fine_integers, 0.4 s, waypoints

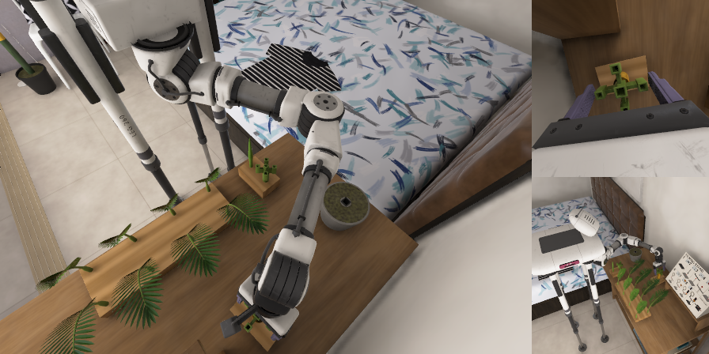R 756 -164 141, 3 -26 -97, -99 -13 1, 92. Base. Camera 776 -173 754, -39 35 -85, 64 77 2
75644,-16428,14137,22222,-19422,2839,9200,0,0,0

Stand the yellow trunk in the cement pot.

75634,-16445,14398,22247,-19451,2879,6720,-12,-5,0
